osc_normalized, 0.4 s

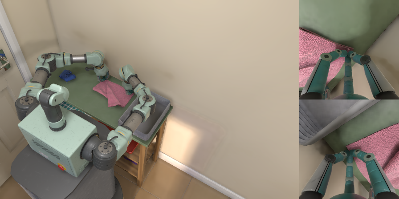R 624 20 29, 24 0 -97, -50 86 -12, 0, tips 0 -6 147, 8 4 146, -5 5 148. L 620 236 28, 23 1 -97, 48 87 12, 0, tips 0 4 149, 11 -7 145, -3 -6 149. Base. Camera -315 -561 1388, 55 26 -79, 51 -86 7

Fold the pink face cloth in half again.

[-0.133, 0.052, 0.176, 0.011, 0.023, -0.154, 0.82, 0.000, -0.105, 0.006, 0.067, 0.038, 0.011, -0.097, 0.060, 0.015, 0.000, 0.000, 0.000, 0.000, 0.000, 0.000, 0.95, 0.000, 0.000, 0.000, 0.000, 0.000, 0.000, 0.000, 0.000, 0.000, 0.000, 0.000, 0.000]
